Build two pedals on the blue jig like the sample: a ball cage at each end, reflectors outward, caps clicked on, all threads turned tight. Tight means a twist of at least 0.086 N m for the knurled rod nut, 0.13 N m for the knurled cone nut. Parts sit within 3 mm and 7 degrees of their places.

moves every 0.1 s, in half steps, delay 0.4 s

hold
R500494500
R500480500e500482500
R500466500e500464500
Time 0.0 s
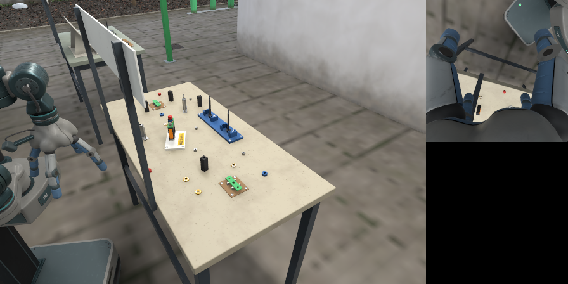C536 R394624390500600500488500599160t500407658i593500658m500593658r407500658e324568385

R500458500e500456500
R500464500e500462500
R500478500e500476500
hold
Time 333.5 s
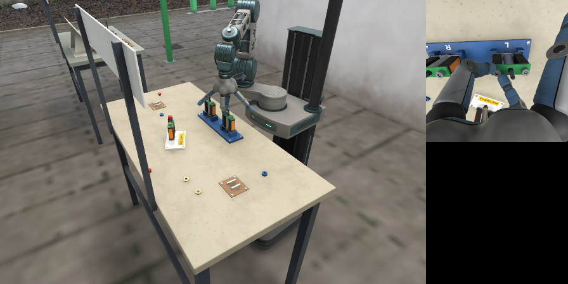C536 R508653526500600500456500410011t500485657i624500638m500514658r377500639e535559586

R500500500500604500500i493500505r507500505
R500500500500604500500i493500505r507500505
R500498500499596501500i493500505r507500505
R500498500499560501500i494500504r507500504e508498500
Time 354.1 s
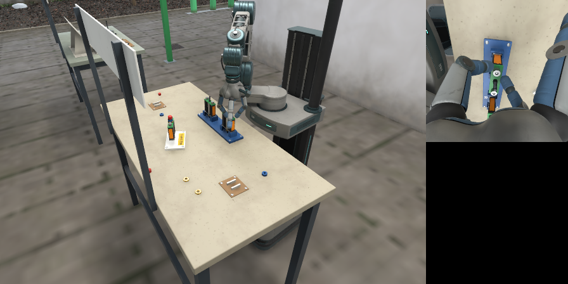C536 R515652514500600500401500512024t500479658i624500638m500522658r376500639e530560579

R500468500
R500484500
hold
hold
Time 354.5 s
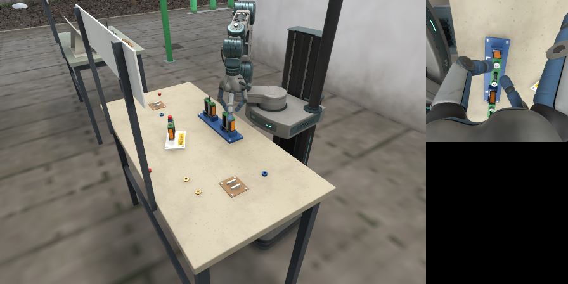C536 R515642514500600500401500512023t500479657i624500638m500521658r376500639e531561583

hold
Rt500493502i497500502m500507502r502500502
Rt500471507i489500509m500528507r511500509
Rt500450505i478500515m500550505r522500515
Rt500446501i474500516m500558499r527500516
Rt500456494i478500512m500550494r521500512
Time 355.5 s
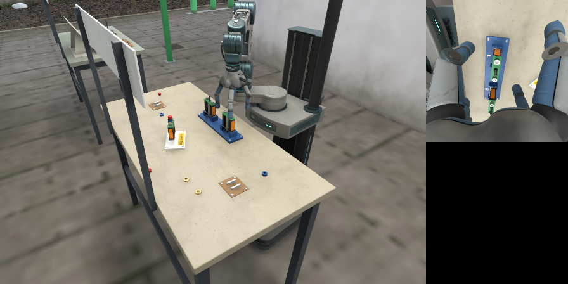C536 R515640514500600500401500512126t500426663i602500653m500571663r398500653e531561583

R495502489t500512500i487500500m500488500r513500500
R491504473
R481508449t500511500i488500500m500489500r511500500
R473514426t500511500i489500500m500489500r510500500
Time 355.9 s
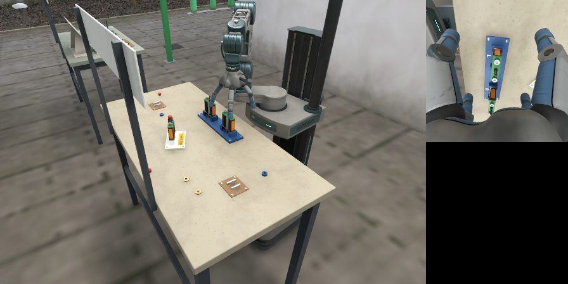C536 R515640514500600500401500512160t500407657i594500657m500593658r406500658e531561583

R465518406t500512500i488500500m500489500r511500500
R461520393t500511500i488500500m500489500r511500500
R458522388t500511500i489500500m500489500r510500500
R458524385t500511500i489500500m500489500r510500500
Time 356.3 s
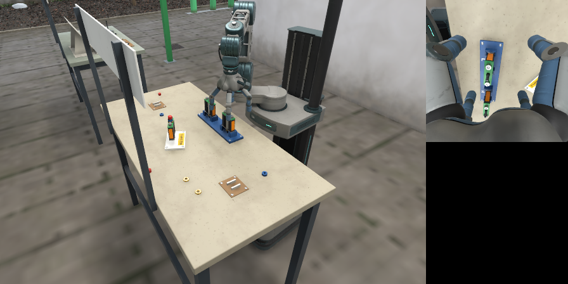C536 R512641506500600500401500512140t500420658i580500658m500580658r419500658e530560576

R458526385t500511500i488500500m500489500r511500500
R457526386t500511500i488500500m500489500r511500500
R458526388t500512500i488500500m500489500r511500500
R460528386t500512500i488500500m500489500r511500500
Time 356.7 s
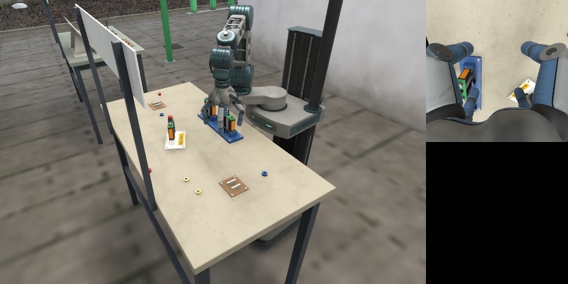C536 R502647480501600501401501512110t500437658i565500658m500565658r433500658e523560546

R460530386t500512500i488500500m500488500r512500500
R458532388t500513500i488500500m500488500r512500500e474562395
R461534393t500513500i487500500m500487500r513500500
R463536402t500512500i487500500m500487500r513500500
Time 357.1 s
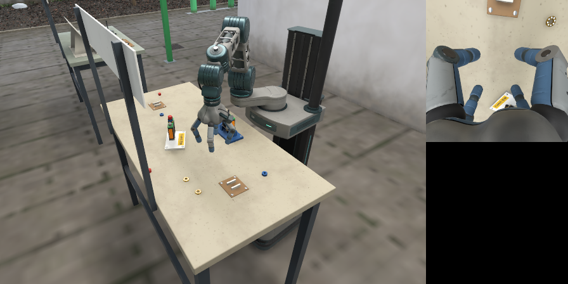C536 R494652459501600501401501512087t500449658i553500658m500555658r444500658e518565527

R470534417t500506500i489500500m500487500r514500500
R477534436t500504499i494500499m500493499r507500499
R485528459i496500499m500495499r507500499
R492522477t500504499i495500498m500495498r504500498
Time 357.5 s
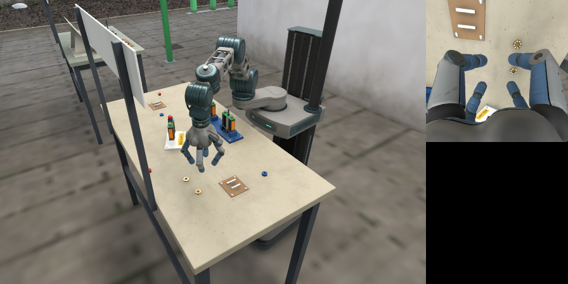C536 R484660434501600501401501512053t500466658i537500658m500539658r460500658e511582498

R496512490t500501500i499500500m500498500r503500500
Rt500502500i497500499m500496499r503500499
Rt500499501i501500501m500501501r500500501
hold
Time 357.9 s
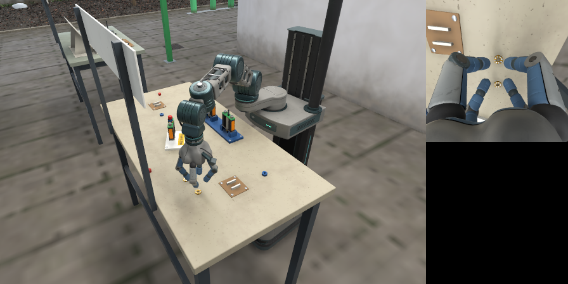C536 R481666424500600501401500512042t500470657i531500657m500531657r468500657e510590489

R500502500
R501512501t500499500
R501524501
R500538503
R500548503
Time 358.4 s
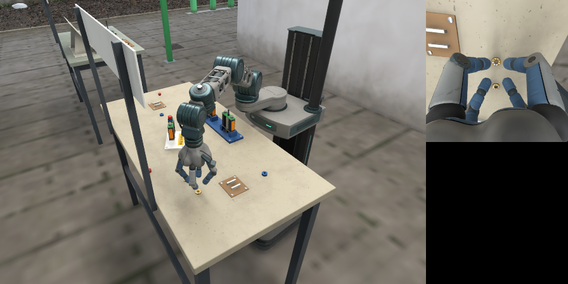C536 R480667423500600500401500512039t500471658i529500657m500529657r470500658e510591488

R500544503
R501532501
R500516500
hold
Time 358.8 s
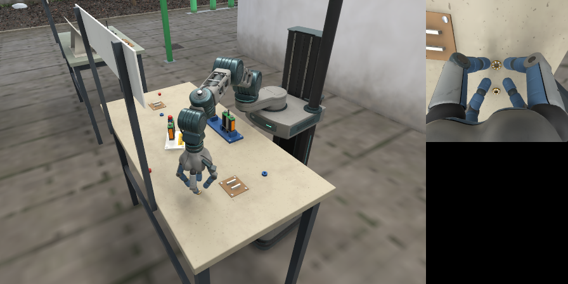C536 R480673424500600500401500512040t500470658i530500657m500530658r470500658e509592488

hold
hold
Rt500510500i490500500m500490500r510500500
Rt500512500i488500500m500488500r513500500
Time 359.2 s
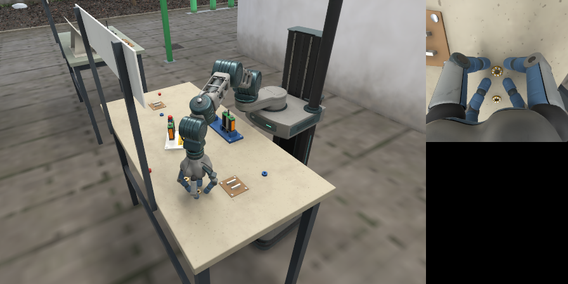C536 R480679424500600500401500512040t500470658i530500657m500530658r470500658e509594487

Rt500513500i488500500m500487500r513500500
Rt500504498i495500498m500494498r506500498
Rt500503500i497500500m500497500r503500500
Rt500504498i494500497m500494497r507500497
Rt500506498i492500497m500492496r509500496
Rm500492496
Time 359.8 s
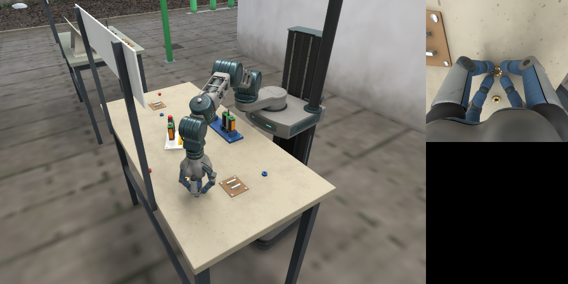C536 R480679424500600500401500512020t500481658i520500658m500520658r480500658e509594487

hold
Rt500502499i496500498m500496498r504500498
Rt500503499i495500498m500494498r505500498
Rt500504498i494500497m500493497r506500497
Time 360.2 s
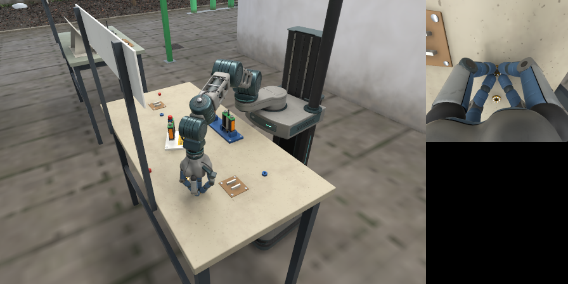C536 R480679424500600500401500512011t500485657i515500656m500515656r485500656e509594487

Ri493500496m500492496r507500496
Rt500504498i492500496m500491496r509500496
Rt500505498i490500495m500490495r510500495
Rt500506497i489500494m500489494r511500494
R500502500i488500493m500488493r512500493
R501496501t500507496i487500492m500487492r513500492
R500486503t500508496i486500492m500486492r514500492
R504470513500498500500t500509495i485500491m500484491r515500491
R511456534500492500500
R519450557500482500500
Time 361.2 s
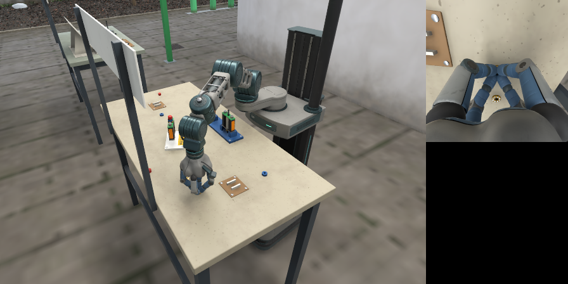C536 R480678424500600500401500512005t500488655i513500655m500512655r488500655e509594487

R523448578500472500500e507440579
R528448590501462499500
R528452595501456499500
R530456594501452499500
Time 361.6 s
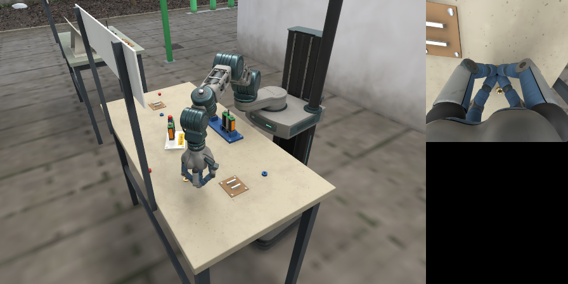C536 R482672429500600500400500508005t500488655i513500655m500512655r488500655e510589491

R530460591501450499500
R528462592501448499500
R528462592501446499500
R528464592501446499500
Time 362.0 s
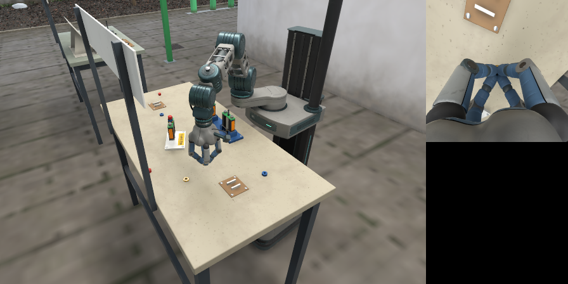C536 R488661448499600499402499479005t500488655i513500655m500512655r488500655e513576510

R530466591503446500500
R531468592503448500500
R531468595501448499500
R529470597503450497500
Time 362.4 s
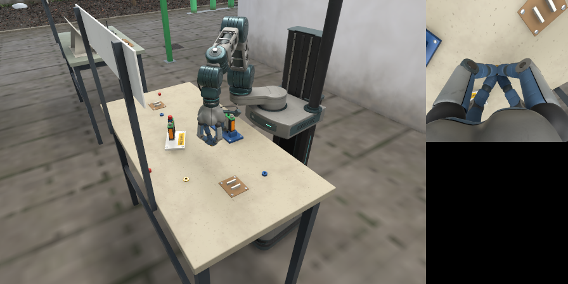C536 R494653467500600499417499444005t500488655i513500655m500512655r488500655e517566530

R529472600504452499500
R531474598503456500500
R531476598501462499500
R528482592501470499500
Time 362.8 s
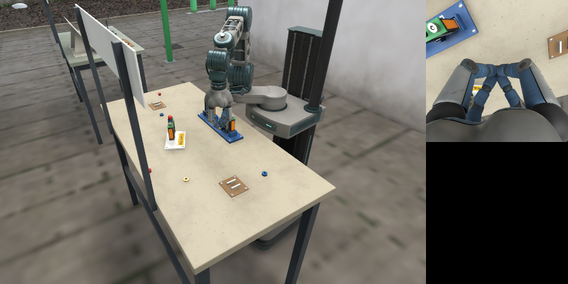C536 R501646487499600499445499417005t500488655i513500655m500512655r488500655e523560551

R526492578501482499500
R520502558
R512510538
R505512520
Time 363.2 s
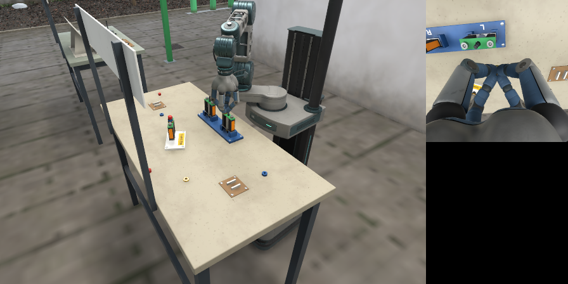C536 R508641508500600499472499404005t500488655i513500655m500512655r488500655e529559573

hold
R500502500
hold
hold
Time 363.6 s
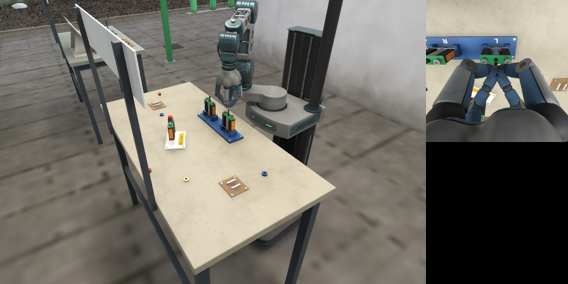C536 R511642520500600499477499403005t500488655i513500655m500512655r488500655e534560587

R500508500
R500518500
R500520500
R500520500
R500518500
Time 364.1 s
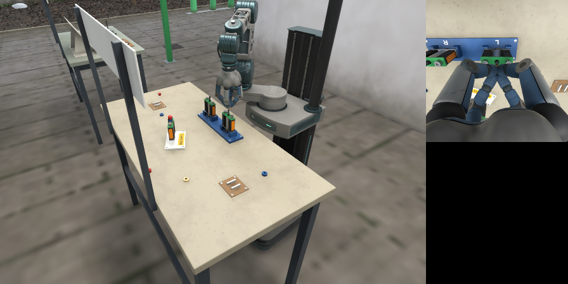C536 R511642520500600500477500403005t500488655i513500655m500512655r488500655e533560587

R500518500
R500520500
R500518500
R500518500
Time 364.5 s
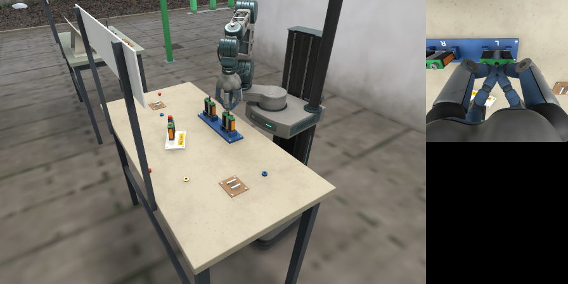C536 R511646520500600500477500403005t500488655i513500655m500512655r488500655e533560586

R500516500
R500510500
hold
hold
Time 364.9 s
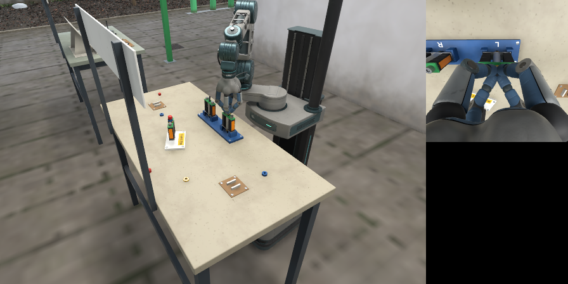C536 R511650520500600500477500403005t500488655i513500655m500512655r488500655e533560584

R500500500
hold
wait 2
R500502500t500508496i486500492m500486492r514500492
R501502499500498500500t500502498i494500496m500494496r506500496
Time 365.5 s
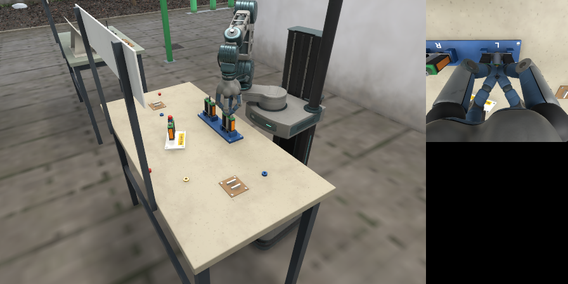C536 R511652520500600500477500403005t500488655i513500655m500512655r488500655e532560584

Rt500493501i505500500m500505500r495500500
Rt500489502i510500502m500510502r489500502
R500502500t500488503i512500503m500512503r488500503
Ri508500503m500508503r490500503
Rt500498501i503500501m500504501r496500501
Rm500501500
R500498500t500495500i506500500m500507500r494500500
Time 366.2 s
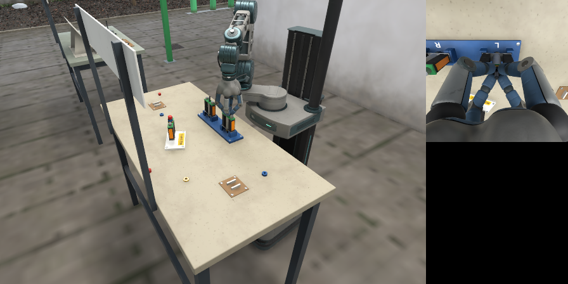C536 R511652520500600500478500403018t500481656i518500656m500517656r483500656e532560584

R500484500t500494500i507500500
R500470500i506500500
R500460497
R496458490
R486468469
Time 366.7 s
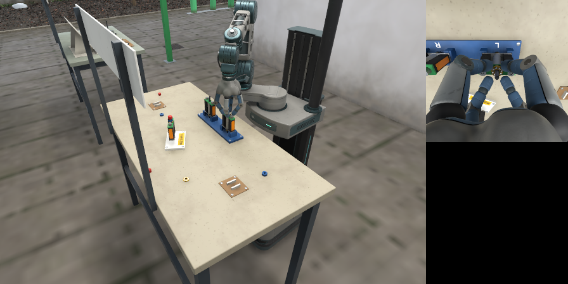C536 R511652520500600500478500403032t500474658i525500657m500526657r474500657e533560584

R477484444
R467500417
R459514400
R454524392
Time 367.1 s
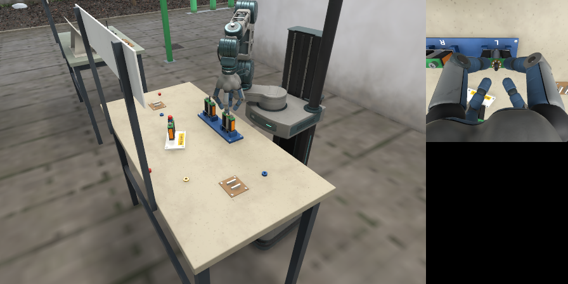C536 R511644519500600499478499403040t500470658i529500657m500530658r471500658e533560585

R452528390
R451532392
R449534393
R448538394
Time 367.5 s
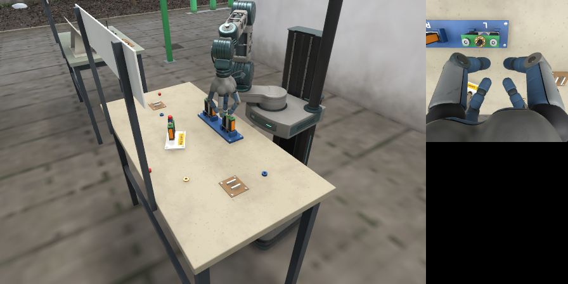C536 R504644503501600500478500403040t500470658i530500657m500530658r470500658e528559568

R447538396
R442540397
R441540401
R441540407
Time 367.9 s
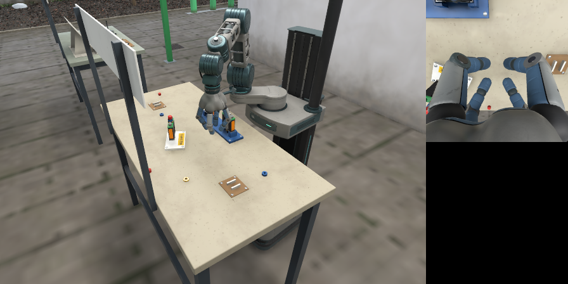C536 R492651477501600501478501403040t500470658i530500657m500530658r470500658e517564537

R443536416e465562420
R450532431
R457526447
R470516463
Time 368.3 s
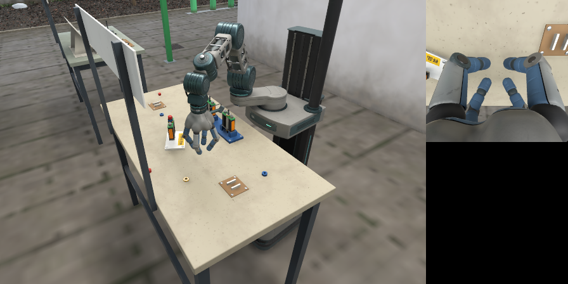C536 R481658458501600501478501403040t500470658i530500657m500530658r470500658e511571520

R481510477
R490504490
hold
hold
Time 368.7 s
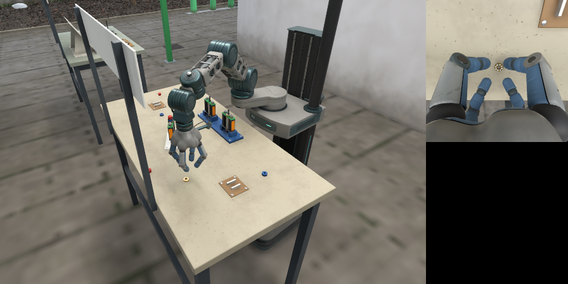C536 R470665443501600500478501403040t500470658i530500657m500530658r470500658e504583504

hold
R499514501500502500500
R499528501
R500542503
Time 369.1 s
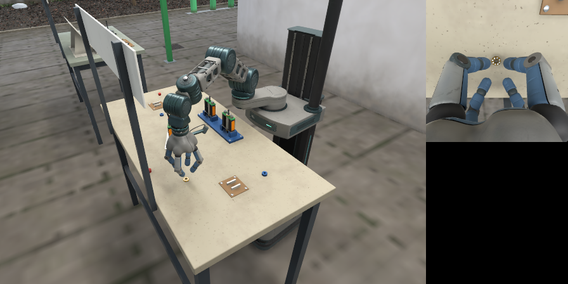C536 R468667440500600500478500403040t500470658i530500657m500530658r470500658e503586501

R500550503
R499542501
R500528500
R500512500
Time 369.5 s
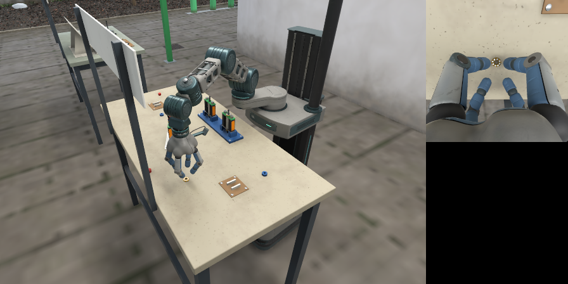C536 R468670440500600500477500403040t500470658i530500657m500530658r470500658e502587501

hold
hold
R500500500
Rt500507500i494500500m500494500r506500500
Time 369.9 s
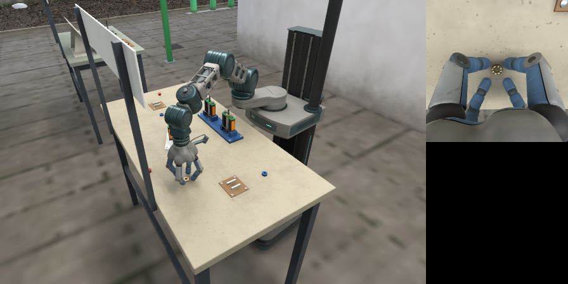C536 R467678441500600500477500403040t500470658i530500657m500530658r470500658e501590500

Rt500513500i488500500m500488500r512500500
Rt500513500i488500500m500488500r512500500
Rt500503499i497500499m500497499r503500499
Rt500507497i490500496m500490496r510500496
Rt500505497i493500496r508500496
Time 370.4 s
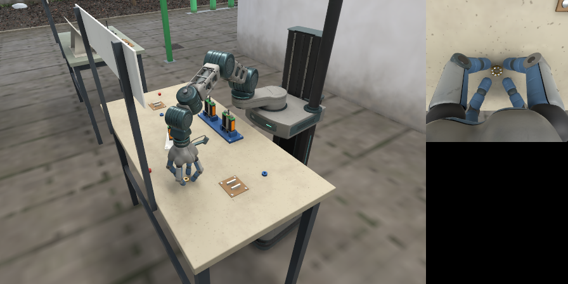C536 R468679441500600500477500403035t500474658i527500657m500527658r473500658e501590500

Rt500506498
Ri497500499
Ri497500499r502500499
Rt500502499i497500499m500496498r503500499
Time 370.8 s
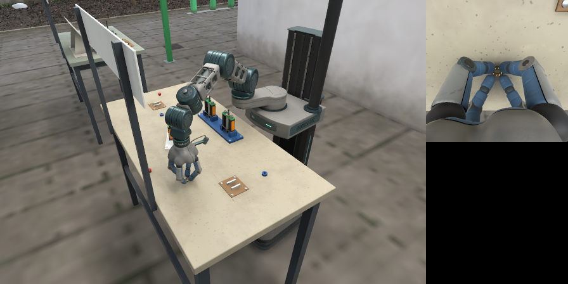C536 R467679441500600500477500403015t500483657i517500656m500518656r483500656e501590500

Rt500503498i496500498m500495497r504500498
Rt500504498i495500497m500493496r506500497
Ri493500497m500492496r507500497
R500500500t500504498i492500496m500492496r508500496
Rt500505497i491500495m500490495r509500495
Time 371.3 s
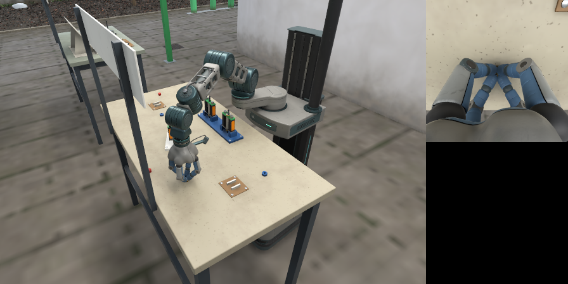C536 R467679441500600500477500403006t500487655i512500654m500513655r488500654e501590500

R500498500t500506497i490500495m500489494r510500494
R503490503t500507497i489500494m500488494r511500494
R508480511t500507496i488500493m500487493r512500493
R521468530t500508495i487500492m500486491r513500492
R534460553
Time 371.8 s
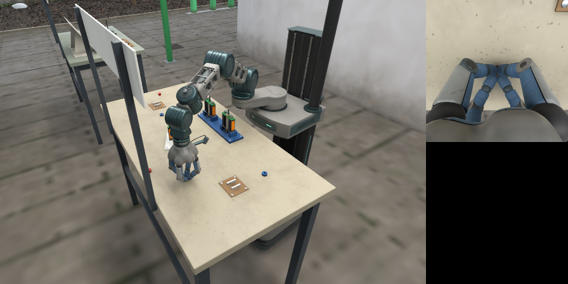C536 R468679441500600500477500403006t500488655i512500654m500513655r488500654e501590500

R541452577
R541448597m500486492
R536448607
R532450611
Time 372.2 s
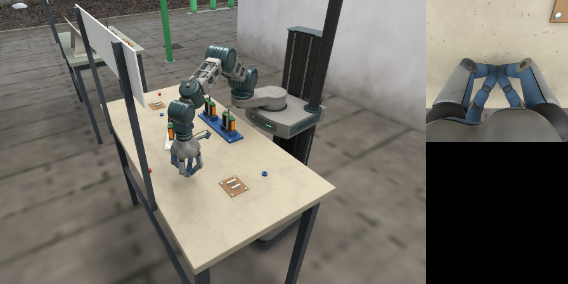C536 R471674445500600500477500403006t500488655i512500654m500513655r488500654e503586503

R526452614
R523454616
R521458619
R518460619
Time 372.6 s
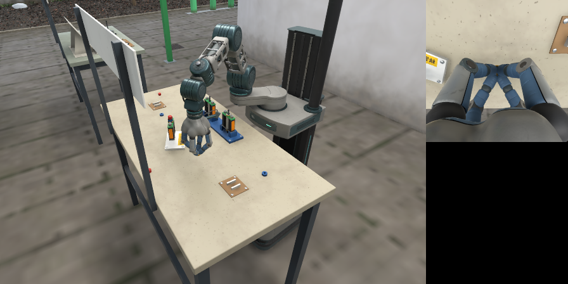C536 R479663465499600499477499403006t500487655i512500654m500512654r488500654e509572522

R515460619
R514462620
R511464620
R509466622
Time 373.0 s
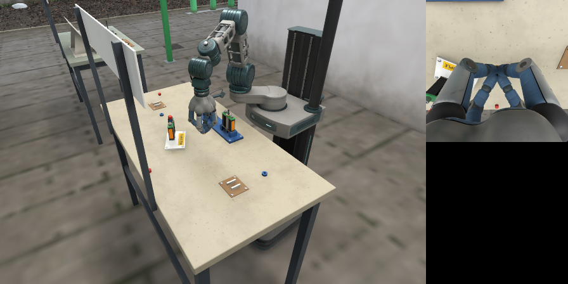C536 R484653490499600499477499403006t500487655i512500654m500512654r488500654e517562546

R509470622e548500596
R506472622
R505476620
R505484609
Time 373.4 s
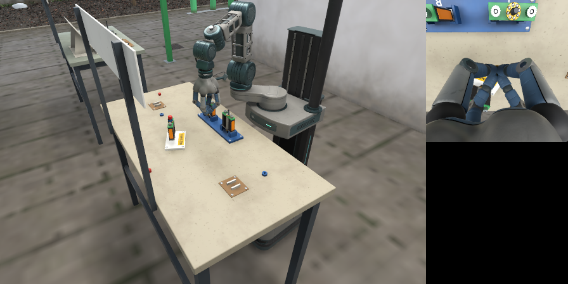C536 R487645516499600499477499403006t500487655i512500654m500512654r488500654e527559569

R503494592
R500502575
R498510547
R501514524
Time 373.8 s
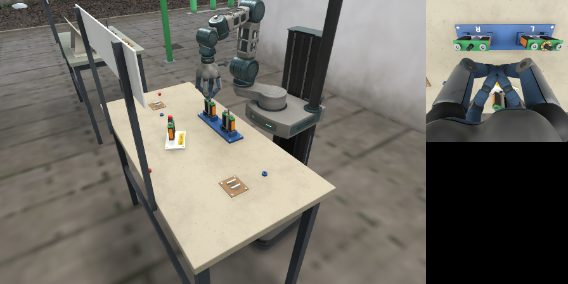C536 R489640542500600499477499403006t500487655i512500654m500512654r488500654e539559589

R500510508
hold
hold
hold
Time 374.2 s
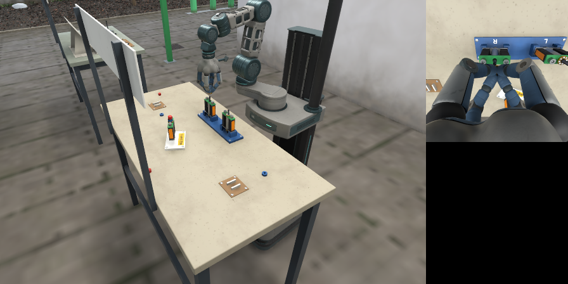C536 R489641556500600499477499403006t500487655i512500654m500512654r488500654e548560595

R500510500
R497518500
R497520500
R500520500
R500520500
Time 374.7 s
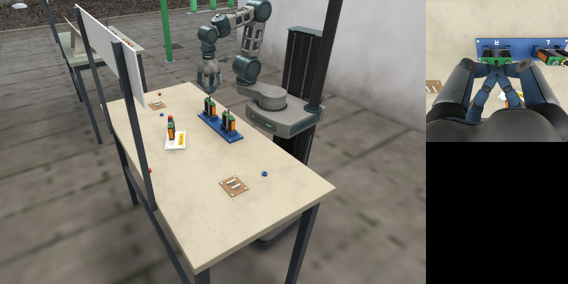C536 R489642556500600500477500403006t500487655i512500654m500512654r488500654e548560595

R500518500
R500518500
R500520500
R500518500
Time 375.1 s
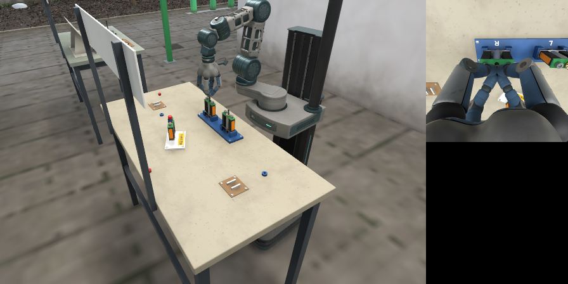C536 R489646556500600500477500403006t500487655i512500654m500512654r488500654e546560594

R501516499
hold
hold
R500502500
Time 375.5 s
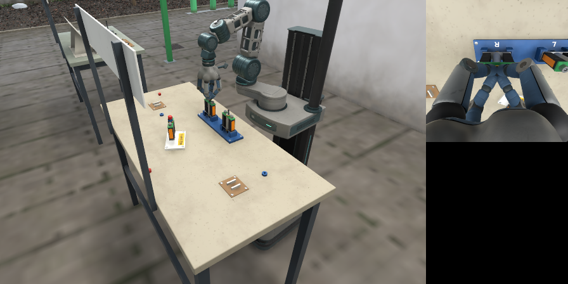C536 R489650556500600500477500403006t500488655i512500654m500512654r488500654e545560593

hold
R500500500
hold
hold
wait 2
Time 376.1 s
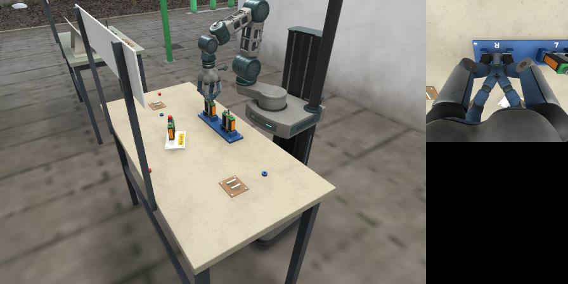C536 R489652556500600500477500403006t500488654i512500654m500512654r488500654e545559593

R500502500t500505497i491500494m500490494r509500494
Rt500498500i500500499m500500499r499500499
Rt500491503i509500503m500509503r491500503
Rt500489503i511500504m500511503r489500504
Rt500489504i511500504m500512504r489500504
Rt500495501i506500502m500507502r494500502
Rt500499500i502500500m500502500r498500500
R500498500t500495500i506500500m500505500r494500500
R500484500t500495500m500505500
R500468500
